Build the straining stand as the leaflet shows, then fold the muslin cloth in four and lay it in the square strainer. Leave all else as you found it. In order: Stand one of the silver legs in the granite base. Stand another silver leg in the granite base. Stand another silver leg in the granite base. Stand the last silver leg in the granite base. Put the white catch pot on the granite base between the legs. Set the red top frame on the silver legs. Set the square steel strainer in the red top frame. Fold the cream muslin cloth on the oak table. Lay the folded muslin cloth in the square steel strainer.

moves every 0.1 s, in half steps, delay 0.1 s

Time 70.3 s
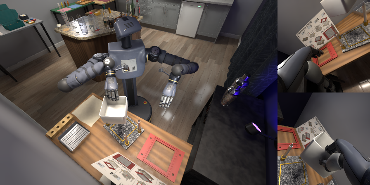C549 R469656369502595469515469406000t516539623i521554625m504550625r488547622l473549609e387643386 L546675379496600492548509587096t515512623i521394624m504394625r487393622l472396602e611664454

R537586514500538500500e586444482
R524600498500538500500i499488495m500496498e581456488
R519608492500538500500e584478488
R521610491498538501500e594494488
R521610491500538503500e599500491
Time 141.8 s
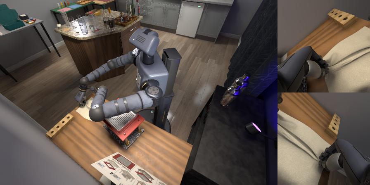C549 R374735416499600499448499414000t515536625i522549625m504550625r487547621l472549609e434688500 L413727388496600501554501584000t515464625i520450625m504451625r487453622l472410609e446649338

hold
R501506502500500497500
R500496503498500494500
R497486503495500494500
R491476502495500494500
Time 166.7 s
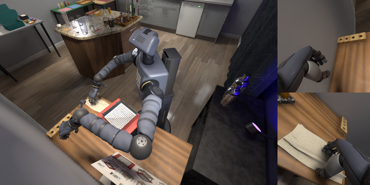C549 R402735425499600499448499414054t516513625i521580626m504582625r488580622l473582609e445690520 L404676323491600499599509510025t515473625i521433626m504433625r487433622l473431609e504633288

Rt499492499i500507500
Rt499491499i500506500
Rt500494499l500502500
Rt500499500l499502500
R500496500t501509501i500494500m500494501r500494500l499495500
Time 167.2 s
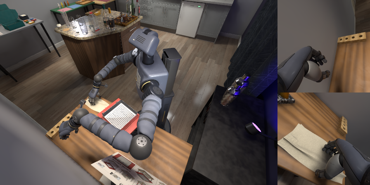C549 R402735425499600499448498414065t515505624i521586626m504585625r488586622l473587609e445690520 L404676323491600499599509510025t515473625i521433626m504433625r487433622l473431609e504633288

R500482500t500514501i500488500m500488501r500488500l499489500
R502468499t500513500i500488500m500488500r500488499l500490500
R511460494t500501500i500499500m500499500r500494499l500496500
R524464485t501506499i500497499m500498499r500495500l500495500
R544478472t500503500i500498500m500498500r500499500l500499500
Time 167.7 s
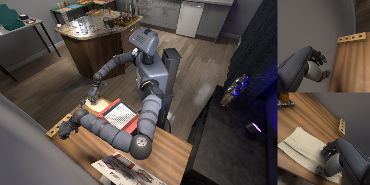C549 R403728424499600499448498414044t515517624i521576626m504576626r488574621l473576610e444688520 L404676323491600499599509510025t515473625i521433626m504433625r487433622l473431609e504633288

R561490461t500502500i500496500m500497500r500495500l500495500
R571498455i500500501r500501500l500501500
R570502453t500501500i500499500
R558510460t500501500i500500499
R541518474i500499500
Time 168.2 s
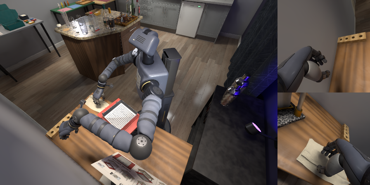C549 R419727413499600498448498414038t515520624i521573626m504573625r488572622l472574610e443694513 L404676323491600499599509510025t515473625i521433626m504433625r487433622l473431609e504633288

R523532487e505514491
R509538495
R502532499
R500520500
hold
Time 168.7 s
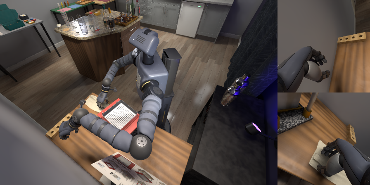C549 R424734411499600499448498414037t515521624i521572626m504573625r488573622l472575610e445697512 L404676323491600499599509510025t515473625i521433626m504433625r487433622l473431609e504633288

hold
hold
R500502503t500494500i500506500m500505500r500506500l500506500
Rt500484500i500514500m500513500r500514500l500514500
R501502504t500479500i500516500m500515500r500514500l500515499
R504502505t501480499r500510500
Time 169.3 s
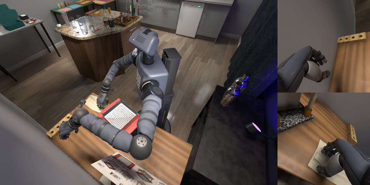C549 R424735411499600499448498414047t515516624i521578626m504578626r488579622l472582610e445697512 L404676323491600499599509510025t515473625i521433626m504433625r487433622l473431609e504633288

R503502503t501486499
Rt501493499
Rt500505501m500499500r500495500l500495501
Rt500513501i500498500m500497500
R500498500t500518501i500495500m500496500l500496500
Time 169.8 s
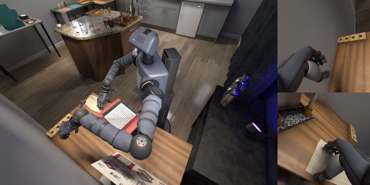C549 R424735411499600498448498414077t516497624i521589626m504588625r488588622l473590609e446697512 L404676323491600499599509510025t515473625i521433626m504433625r487433622l473431609e504633288

R500484500 L498498501
R500470500500498500500t500510500i500495500m500496500r500497500l500498500 L498494501
R500462500500494500500t500508499i500494499m500494499r500494500l500495500 L500492503
R500464500501490502500t499496500i500499500m500499500r500501500l500501500 L500492503
R498468501501482502500m500502500 L501490504
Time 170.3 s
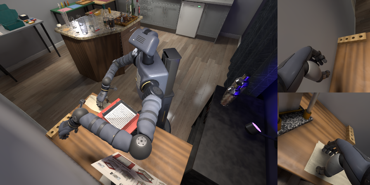C549 R424730411499600499450498413050t516517625i521582626m504582625r488581622l473583609e444695512 L404675323491600499599509510025t515473625i521433626m504433625r487433622l473431609e504633288

R500474500500472500500 L501488504
R498482501499478498500m500501500 L500492503
L498496501
R500500500500498500500
hold
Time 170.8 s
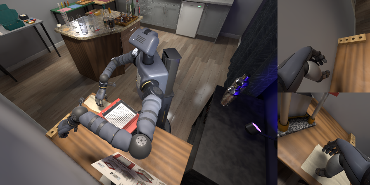C549 R424724411499600498464498407057t515511625i521583626m504583625r488584622l473586609e441691513 L404673324491600499599509510025t515473625i521433626m504433625r487433622l473431609e504632288

hold
R500498500500498500500 L500500503
R500496500500494500500
R498490501500486500500 L500498503
R498486501500480500500 L499498506
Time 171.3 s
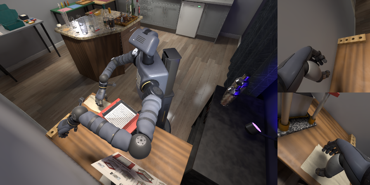C549 R424724411499600499468498405057t515511625i521583626m504583625r488584622l473586609e440690513 L404673324491600499599509510025t515473625i521433626m504433625r487433622l473431609e503632288

R498480501500472500500 L499498506
R496480501500464500500 L499498506
R491480502500462500500 L499498508
R491480502502462499500 L498498510
R490482503502462499500 L498498510
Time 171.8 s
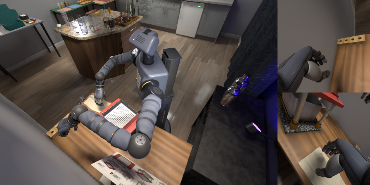C549 R423719412499600499493499400057t515511625i521583626m504583625r488584622l473586609e438685513 L404672326491600499599509510025t515473625i521433626m504433625r487433622l473431609e502631288

R488484505500460500500 L499498511
R485488507500460500500 L499498514
R482488507500462500500 L499498514
R481490505500462500500 L497496513
R479492506500462500500 L497496513
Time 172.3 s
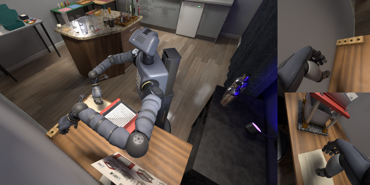C549 R419715413500600499529499404057t515511625i521583626m504583625r488584622l473586609e434682509 L403672329491600499599509510025t515473625i521433626m504433625r487433622l473431609e501631289

R477496506500462500500 L499498511
R475498507500462500500 L499498511
R474498509501460502500 L498498510
R472498510501460502500 L499498508
R474500509503462500500 L499498506
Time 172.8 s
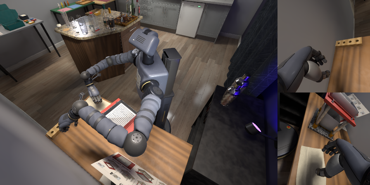C549 R413714415500600499560499420057t515511625i521583626m504583625r488584622l473586609e430679501 L402671332491600499599509509025t515473625i521433626m504433625r487433622l473431609e499630290

R474500509500462500500 L499498506
R475500507500464500500 L499498506
R478500508501470502500 L499500506
R485500504501478502500
R490500503500488500500 L500500503
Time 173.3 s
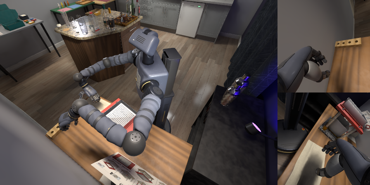C549 R406714417500600500584500446057t515511625i521583626m504583625r488584622l473586609e426676491 L402671333491600499599509510025t515473625i521433626m504433625r487433622l473431609e498629290

R494500502500494500500 L500498503
R497500503501496502500 L500498503
hold
hold
hold
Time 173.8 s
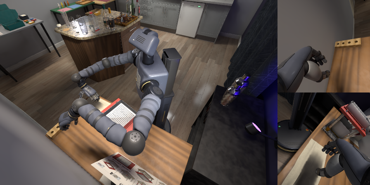C549 R405714418500600500587500451057t515511625i521583626m504583625r488584622l473586609e425675490 L402671334491600499599509510025t515473625i521433626m504433625r487433622l473431609e497629291

R500512500
R500526500
R500544500
R500554500499498498500e505516496
R500558500
R498552501500500500500
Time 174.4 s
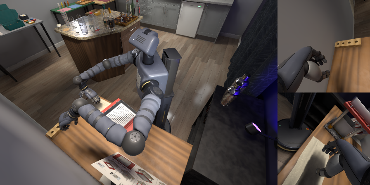C549 R405723418500600500587500451057t515511625i521583626m504583625r488584622l473586609e426679489 L402671334491600499599509510025t515473625i521433626m504433625r487433622l473431609e497629291

R500544500
R500538500
R500528500
R500520500
R500510500
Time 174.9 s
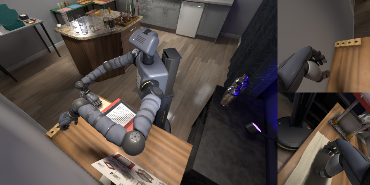C549 R404734418500600500587500451057t515511625i521583626m504583625r488584622l473586609e428683488 L402671334491600499599509510025t515473625i521433626m504433625r487433622l473431609e497629291

hold
hold
Rt500504499i500496499m500495500r500495500l500495500
hold
Rt500504500i500495500m500495500r500495500l500496500
Rt500505500i500495500m500495500r500495500l500496500
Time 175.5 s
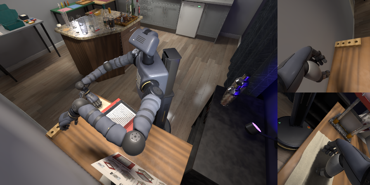C549 R404735417500600500587500451051t515513624i521579625m504579625r488580622l473581609e428683488 L402671334491600499599509510025t515473625i521433626m504433625r487433622l473431609e497629291

Ri500495500m500495500r500495500l500495500
Rt500504500i500495500m500495500r500495500
Rt500504500i500496500m500495500r500495500l500496500
Rt500504500i500496500m500495500r500495500l500495500
Rt500505500i500495500m500495500r500495500
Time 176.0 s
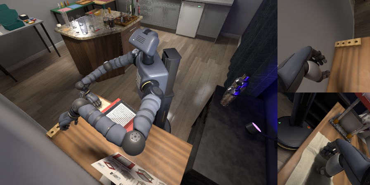C549 R404735418500600500587500451041t515517624i521573625m504573625r488573622l473576609e428683488 L402671334491600499599509510025t515473625i521433626m504433625r487433622l473431609e497629291

Rt500505500m500495500r500495500l500495500
Rt500505500i500496500m500495500r500495500l500495500
Rt500505500i500495500m500495500r500495500l500495500
Rt500505500m500495500r500495500l500495500
Rt500506500i500495500m500495500r500494500l500495500
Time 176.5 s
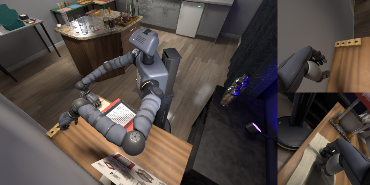C549 R404735418500600500587500451029t515522625i521567625m504565625r488565622l473568609e428683488 L402671334491600499599509510025t515473625i521433626m504433625r487433622l473431609e497629291

Rt500506500i500495500m500495500r500494500l500495500
Rt500506500i500495500m500495500r500494500l500495500
Rt500506500i500495500m500495500r500494500l500495500
Rt500507500i500495500m500495500r500494500l500495500
Rt500507500i500495500m500495500r500494500l500495500
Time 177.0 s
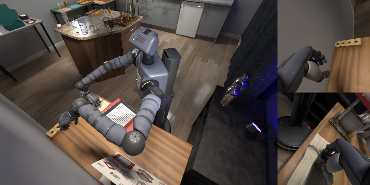C549 R404735418500600500587500451013t515530625i521559626m504557625r488555622l473559609e428683488 L402671334491600499599509510025t515473625i521433626m504433625r487433622l473431609e497629291

Rt500507500i500494500m500495500r500494500l500495500
Rt500508499i500494500m500495500r500494500l500495500
Rt501508499i500494499m500495499l500494500
Rt501506499i500493498m500494499l500495500
Rt501508498i499496499m500498499
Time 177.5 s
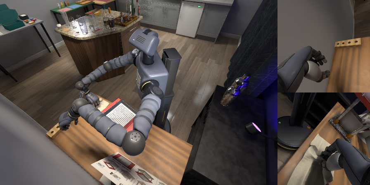C549 R404735418500600500587500451002t515535625i521553626m504551626r488547622l472552610e428683488 L402671334491600499599509510025t515473625i521433626m504433625r487433622l473431609e497629291

Rt501513496i499493498m500497498
Rt502518495i499491497m500496498
hold
hold
Rt502518494i499491496m501494497
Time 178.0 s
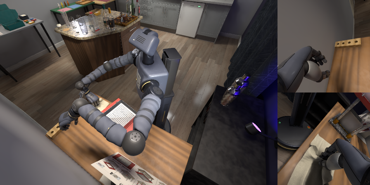C549 R404735418500600500587500451000t515536626i522552626m503551626r488546622l472549609e428683488 L402671334491600499599509510025t515473625i521433626m504433625r487433622l473431609e497629291

hold
hold
hold
R501494502
R501484502
R500474500i498490497
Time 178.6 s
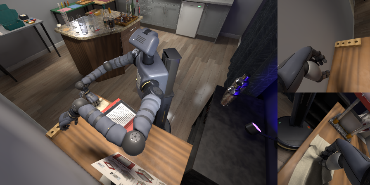C549 R404734418500600500587500451000t515537625i522552626m504552626r488547622l472549609e428683488 L402671334491600499599509510025t515473625i521433626m504433625r487433622l473431609e497629291

R500468500
R500466500
R500468500
R500474500
R500482500
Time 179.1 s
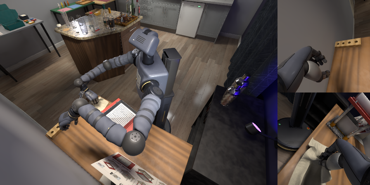C549 R404726418500600500587500451000t515536626i522551626m504551626r488547622l472549609e427680489 L402671334491600499599509510025t515473625i521433626m504433625r487433622l473431609e497629291

R500490500
hold
hold
hold
R500484500
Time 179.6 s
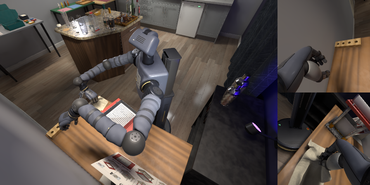C549 R404724418500600500587500451000t515536626i522551626m504551626r488547622l472549609e427679489 L402671334491600499599509510025t515473625i521433626m504433625r487433622l473431609e497629291

R500466500
R500446500e490472503
R502438499e490468503
R500432500e490468500
R501432502e490468500
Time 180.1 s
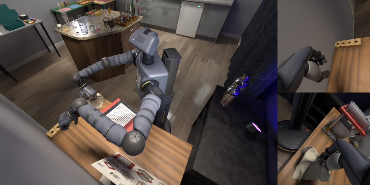C549 R404712417500600500587500451000t515536626i522551626m504551626r488547622l472549609e425675490 L402670334491600499599509510025t515473625i521433626m504433625r487433622l473431609e497629291

R500432500
R500430500502502499500
R500422500500510500500
R500414500500520500500
R500408500500526500500
